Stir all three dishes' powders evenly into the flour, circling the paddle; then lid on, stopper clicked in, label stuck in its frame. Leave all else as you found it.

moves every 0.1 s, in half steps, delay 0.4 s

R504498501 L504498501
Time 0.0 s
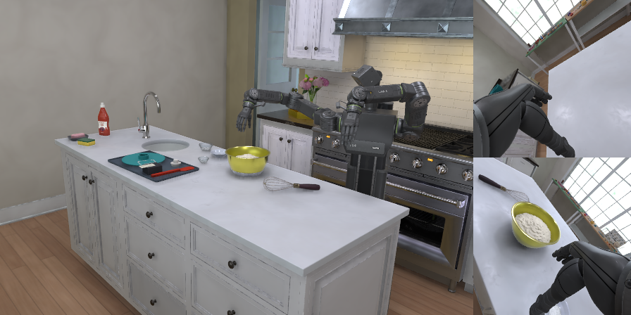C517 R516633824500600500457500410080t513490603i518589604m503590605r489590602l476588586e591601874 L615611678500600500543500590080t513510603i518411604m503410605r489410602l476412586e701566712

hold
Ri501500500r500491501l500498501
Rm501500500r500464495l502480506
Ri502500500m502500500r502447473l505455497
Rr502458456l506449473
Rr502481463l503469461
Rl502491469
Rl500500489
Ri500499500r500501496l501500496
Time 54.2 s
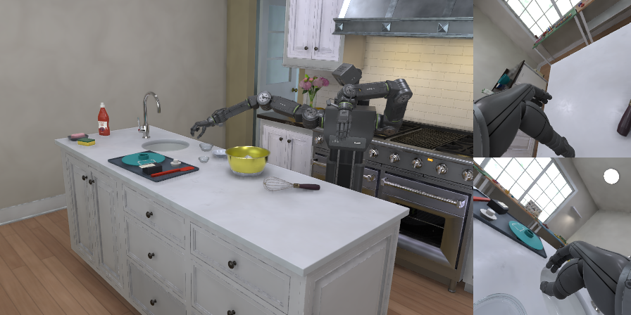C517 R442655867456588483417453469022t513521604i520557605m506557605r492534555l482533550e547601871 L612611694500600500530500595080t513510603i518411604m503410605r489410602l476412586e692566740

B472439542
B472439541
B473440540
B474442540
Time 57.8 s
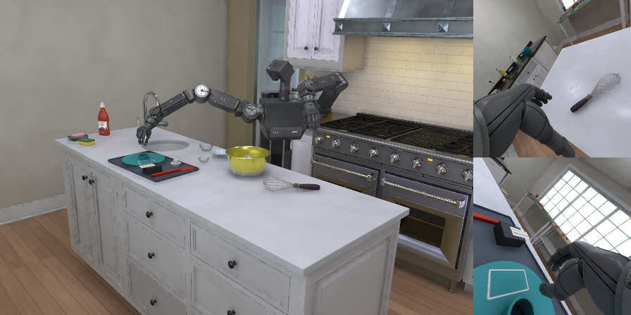C517 R375651803481593469470465411029t512519604i520561605m505561605r492534555l482533550e452590864 L586611739500600500485500599080t513510603i518411604m503410605r489410602l476412586e638566816

R568500445514460500500
R568504445514460498500
R568506445514460498500
R568510447514458498500
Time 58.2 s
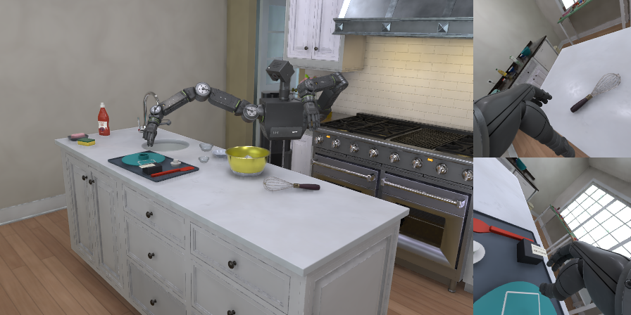C517 R388650793489596475494474404029t512519604i520561605m505561605r492534555l482533550e453587858 L586611739500600500485500599080t513510603i518411604m503410605r489410602l476412586e638566816

R568512447514458500500
R570514447514460500500
R570516445514460500500
R568516445514460498500
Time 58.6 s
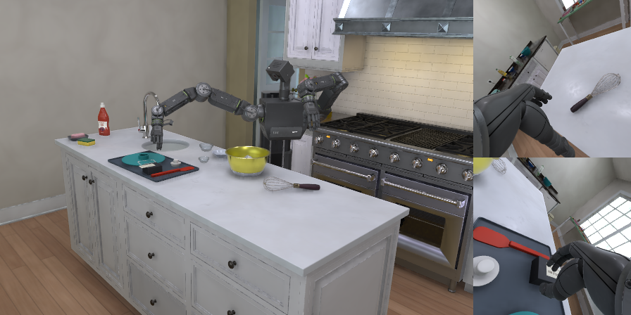C517 R401651781495598483522485404029t512519604i520561605m505561605r492534555l482533550e453586851 L586611739500600500485500599080t513510603i518411604m503410605r489410602l476412586e638566816

R565518448514462498500
R556514457512468500500
R545512466508474499500
R529504480504484499500
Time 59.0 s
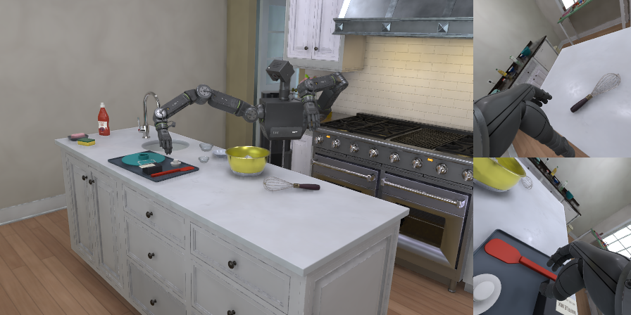C517 R413654771498600492546494411029t512519604i520561605m505561605r492534555l482533550e454588842 L586611739500600500485500599080t513510603i518411604m503410605r489410602l476412586e638566816

hold
R506498501500498500500
hold
hold
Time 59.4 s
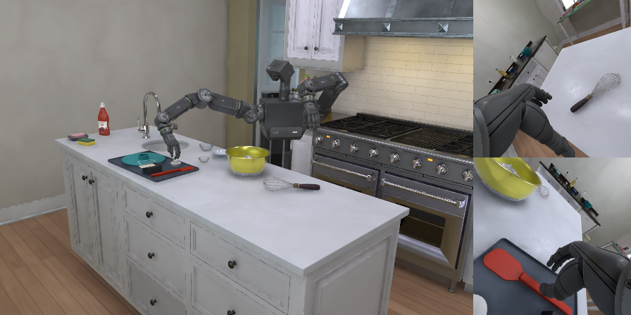C517 R423657763500600500562500422029t512519604i520561605m505561605r492534555l482533550e455592832 L586611739500600500485500599080t513510603i518411604m503410605r489410602l476412586e638566816

R501522506
R499548510
R497572510
R497578510
R499570508
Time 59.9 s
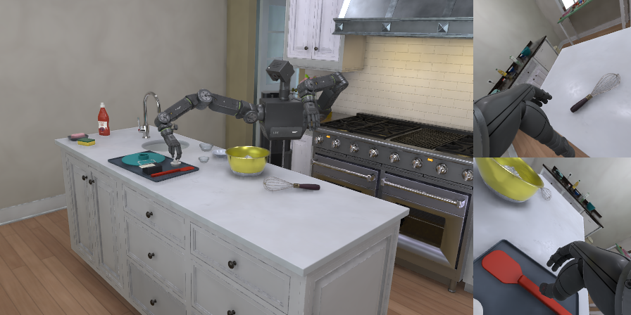C517 R423657762500600500564500423029t512519604i520561605m505561605r492534555l482533550e455593831 L586610739500600500485500599080t513510603i518411604m503410605r489410602l476412586e638566816

R501552506
R503528504
hold
hold
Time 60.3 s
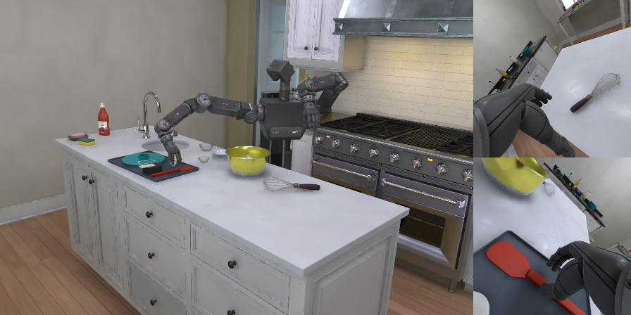C517 R423668763500600500564500423029t512519604i520561605m505561605r492534555l482533550e453600830 L586611739500600500485500599080t513510603i518411604m503410605r489410602l476412586e638566816

hold
hold
Rt500505500i500495500m500495500
Ri500490500
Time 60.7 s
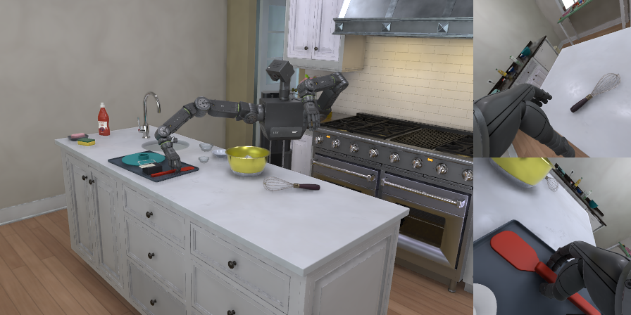C517 R423675763500600500564500423029t512518604i520561605m505560605r492534555l482533550e452604830 L586610739500600500485500599080t513510603i518411604m503410605r489410602l476412586e638566816

Ri500493500m500495500
Rt500505500i500496500m500495500
Ri500498500m500496500
Rt500505500i500498500
Rt500503500i500501500m501500500
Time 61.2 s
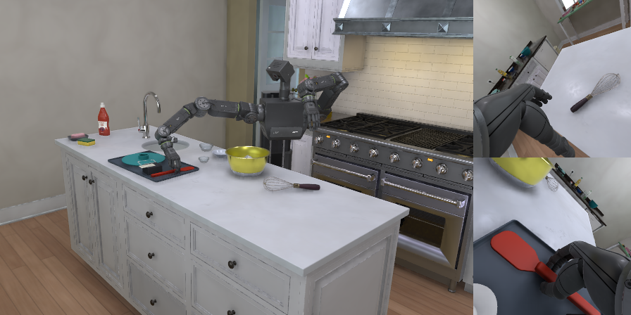C517 R423675763500600500564500423021t512521604i520554605m505556605r492534555l482533550e452604830 L586610739500600500485500599080t513510603i518411604m503410605r489410602l476412586e638566816

Rt501511497i499495499m500495498l501500499
Rt502521492i498490496m499490495r500500498l501500498
Rt503525490i498488495m499488494
Rt503522492i499490496m499490495r500500498l501500498
Ri499489496m500489495r500500498l501500498
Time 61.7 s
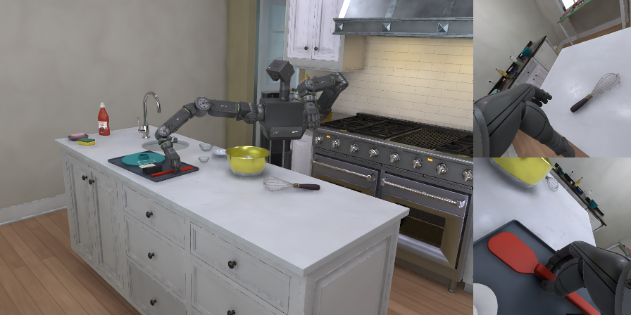C517 R423675763500600500564500423016t512523605i520552605m506552605r492534555l482533550e452604830 L586611739500600500485500599080t513510603i518411604m503410605r489410602l476412586e638566816

Rr500500498
Rt502521492m500489496r500500498l500500498
Rt502520493i498490497m499490496r500500498l500500498
Rt502519493i499491497m499491496r499500498l500500498
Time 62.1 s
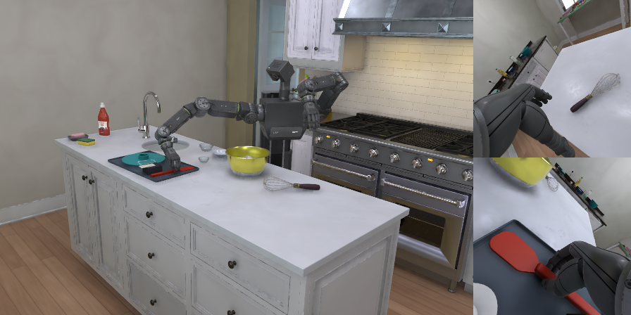C517 R423675763500600500564500423012t512526604i520551605m505551604r492534553l483533548e452604830 L586611739500600500485500599080t513510603i518411604m503410605r489410602l476412586e638566816

R504488503t502517494i499492497r499500498 L495500505498504502500
R504468503t502515495i499493498m499492497r500500498l500501499 L487502508496512503500
R512440504498498498500t501514496m499493497r500501498 L478504513493522507500
R525418509499494496500 L469506518491530509500
R552416517495488491500t501513496i499493498l500501499 L465508523490536511500
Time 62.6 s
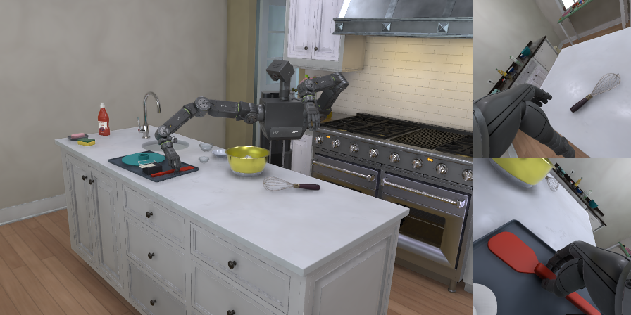C517 R423675763500600500564500423012t512526604i519551605m506551605r492534550l483533545e452604830 L586611739500600500485500599080t513510603i518411604m503410605r489410602l476412586e638566816

R583430527494478485500t501513496i499494498m499494497r500501499 L459510523488540513500
R607448533491472481500t501512496e509442540 L457512522488540513500
R618456536491468477500r500501499l500501500 L457510522488540513500
R622458535491466477500t501513496 L457510522488540513500e521518491
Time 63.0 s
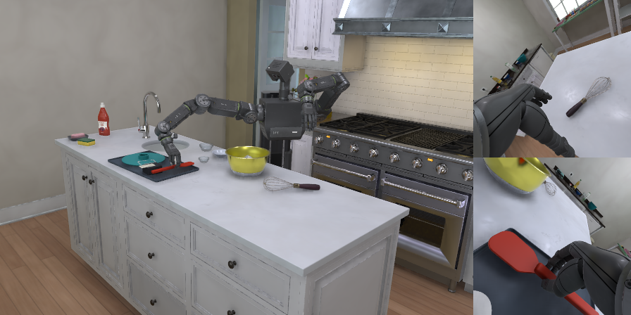C517 R424667763501600500565499424013t512525604i520551605m505551605r492535548l482534544e453598831 L582611741497600497496503600080t513510603i518411604m503410605r489410602l476412586e641566816

R622458535491466477500t502516495i499493497m500493497 L457510522488542513500e520520489
R622460535491466477500t502518494i499492497m500492497 L459510523488542513500e518524486
R622460535489466474500 L459512521488540513500
R623460533489466474500t502519493i499491497m500491496 L459510521490540513500
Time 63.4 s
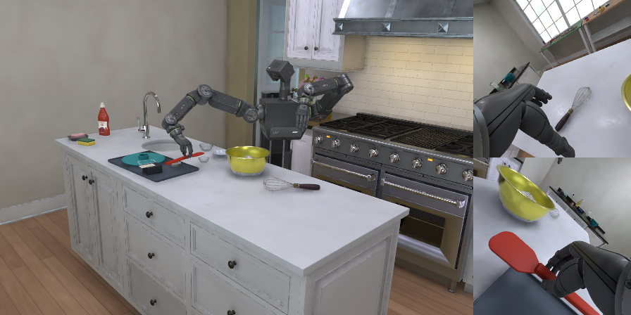C517 R441656768511599495575489435013t512525604i520551605m505551605r492536547l482535543e455587839 L574614744489599492520510597080t513510603i518411604m503410605r489410602l476412586e646569816

R623458533489466474500t502518494 L457512520490540513500
R623458533491466475500 L457510520488540513500
R623458533491466477500 L457512520488540513500
R623458533491466477500t501517495i498492498m499492497 L457512520488542513500
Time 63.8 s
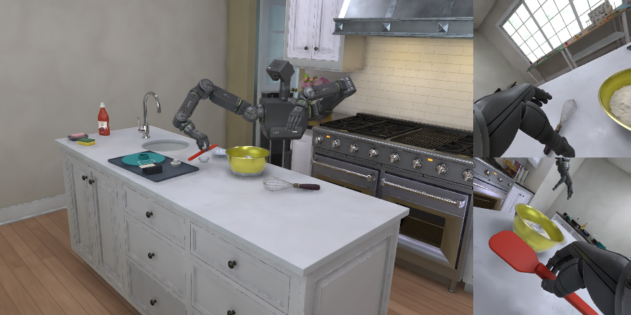C517 R463649773526596493584474452013t512525604i520551605m505551605r492536547l482535543e457581846 L566615748479597489543520588080t513510603i518411604m503410605r489410602l476412586e649573814

R623458533489466476500 L457512520488542513500
R621460532489468474500t501515496i499493498 L457510520488540513500
R617462530491468477500t501513496m500493497 L457512520490540513500
R605466528493472479500t501511497i499495498m500495498 L457512520490540513500
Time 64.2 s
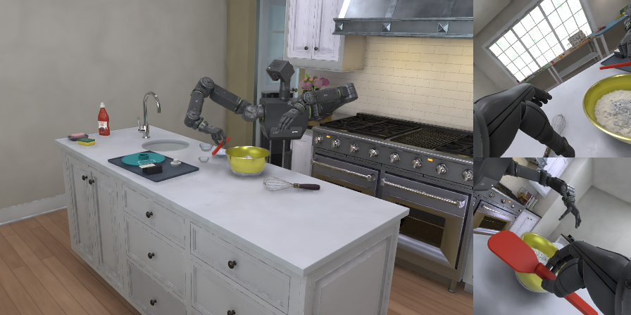C517 R485642779541591494587459472013t512525604i520550605m506551605r492536547l482535543e457579850 L557618751469595489562529573080t513510603i518411604m503410605r489410602l476412586e651580809

R586472524494476483500t501510497i499496498 L457512518488540513500
R558480516496484487500t501509498m500496498 L457512518488540513500e473580474
R531488510t501508498i500496499 L457512520488540513500e461578475
Rt501511497i500495499m500495498 L455510520488542515500e453578477
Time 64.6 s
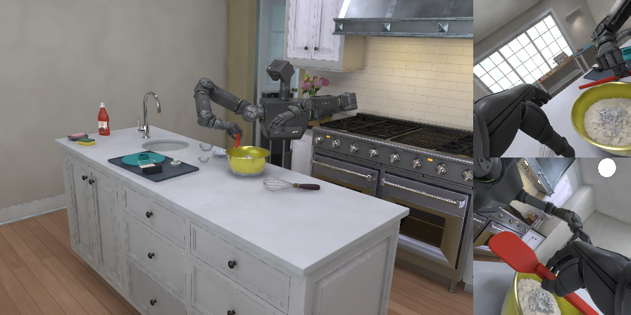C517 R506635784554584498584446492013t512525604i520551605m505551605r492536547l482535543e456581851 L548620754460591492576538553080t513510603i518411604m503410605r489410602l476412586e651592804

Rt501513496m499494497 L455510520488542515500
R502498502498500498500t501512496 L457510520488540513500
Ri499495498 L459512519488538513500
Rt500511497m500495498 L461510517488536511500
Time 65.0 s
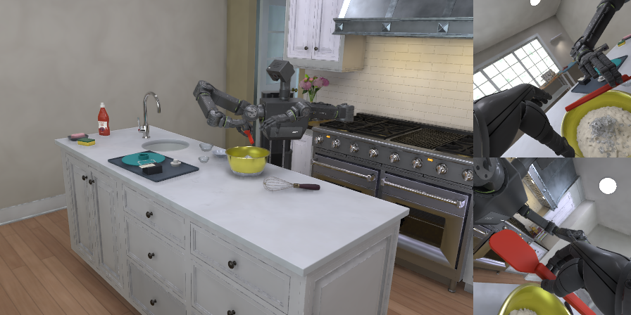C517 R518631787560580503580440503014t513524605i520551605m506551605r492536547l482535543e454584848 L540622757452588497583547530080t513510603i518411604m503410605r489410602l476412586e646606799

Rt501513497i499494498m500494498 L468510516490532511500
Rt501516495i499493498m500493497 L478506513493522507500e462514499
Rt501517495 L489502509
Rt501515495
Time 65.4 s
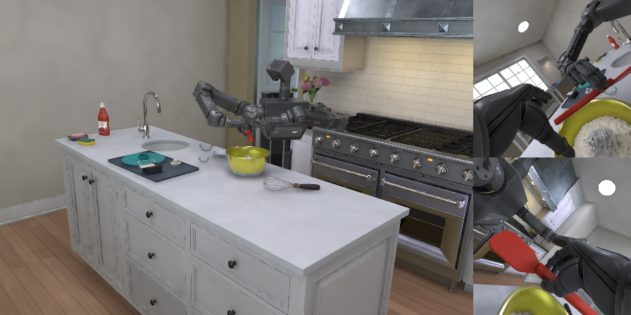C517 R519631787561579502579439503013t513525604i520551605m505551605r492536547l482535543e454584848 L533623761446584503584554508080t513510603i518411604m503410605r489410602l476412586e636618796

Rt501514496
Rt501513496i499494498m500494497 L504500503500500500500
R502500502t501512496
Rt501511497
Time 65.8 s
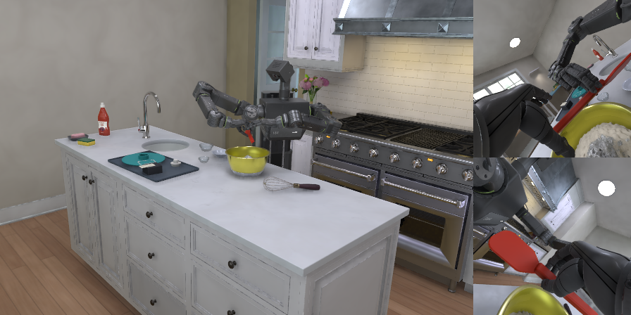C517 R518631787561579502579439503013t513525604i520551605m505551605r492536547l482535543e454585849 L527625763442581509581558490080t513510603i518411604m503410605r489410602l476412586e629622795

Ri499495498m499494498 L501498504
Rt501513496i499494498 L499502504
L489520507498494500500e502496500
L475546509498488500500e504494501
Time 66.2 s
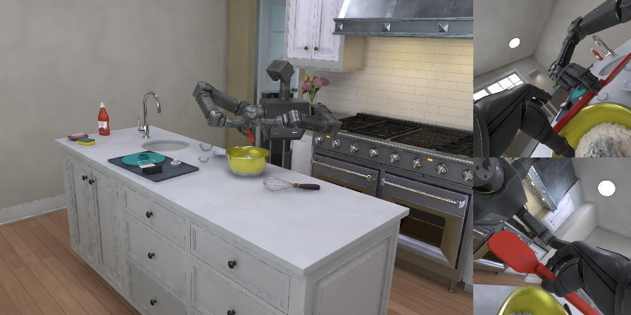C517 R519631787561579502579439503013t513525604i520551605m506551605r492536547l482535543e454585849 L527625763442581509580558489080t513510603i518411604m503410605r489410602l476412586e629622795

L460566509498486500500e490498499
L453578508498488500500e476516501
L455570506
L465554505
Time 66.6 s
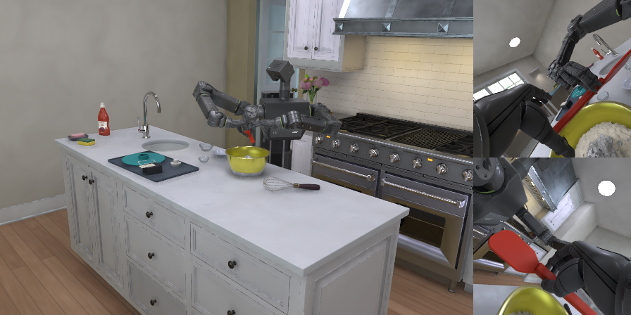C517 R519631787561579502579439503013t513525604i520551605m505551605r492536547l482535543e454585848 L525627763442581508581558491080t513510603i518411604m503410605r489410602l476412586e629622795

L479530505
hold
hold
L504498503
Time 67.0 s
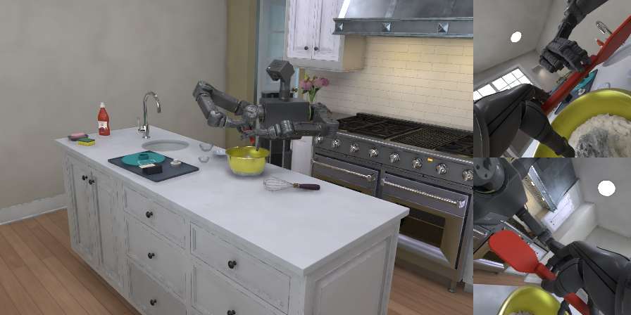C517 R519631787561579502579439503013t513525604i520551605m505551605r492536547l482535543e454584848 L518639764442581504581558495080t513510603i518411604m503410605r489410602l476412586e626624796

hold
hold
hold
L503496504
hold
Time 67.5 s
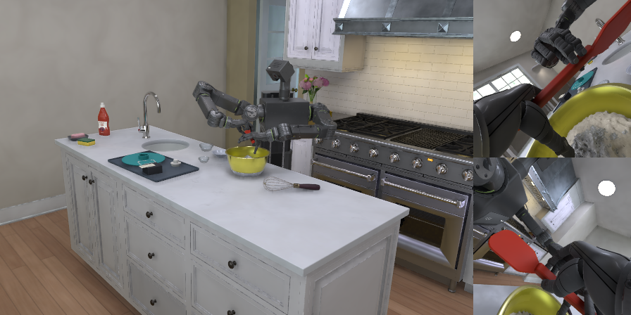C517 R519631787561579502579439503013t513525604i520551605m505551605r492536547l482535543e454584848 L515643764442581503581558495080t513510603i518411604m503410605r489410602l476412586e624626796

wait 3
Lt515493502i501494498m500497500
Lt540468497i502483491m500486497r499494498l499499499
Lt549442483i503476485m500473490r498483492l497497498
Lt531426466i504475480m500473488r497478488l494491493
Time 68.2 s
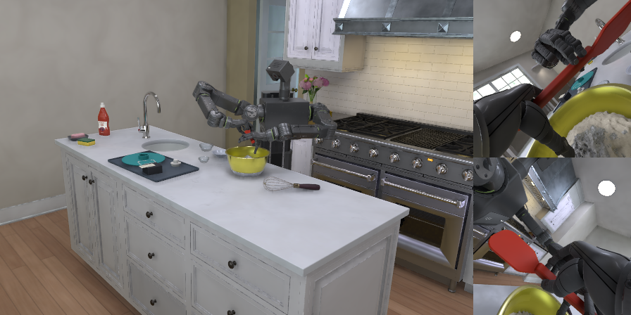C517 R519631787561579502579439503013t513525604i520551605m505551605r492536547l482535543e454584848 L515643764442581503581558495080t513510603i518411604m503410605r489410602l476412586e624626796

Lt498433463m500477485r497478485l491484486
Lr498488490l493488489
Rt501510497i498492497m500492496 Lt485477486i501497497r499494494l497494494
Rt500508498i498489496m500490495 Lt487486495i499516511m500506505r500499499
